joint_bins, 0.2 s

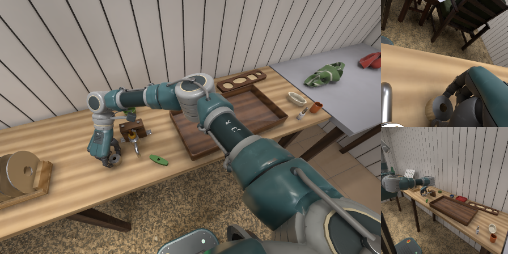R joints 81 1 -102 59 126 -76 -96, 483 146 24, 0 -1 -100, -82 57 -1, 21, tips 15 23 124, 14 73 125, 7 45 63, -10 43 56, -22 42 51. Torso joints 679. Base. Head -21 52. Camera 125 -28 573, 57 -22 -79, -36 -93 0

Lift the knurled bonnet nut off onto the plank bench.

127 128 128 127 128 128 127 19 127 114 132 126 141 131 128 128 128 128 128 128 128 128 128 128 128 128 128 128 128
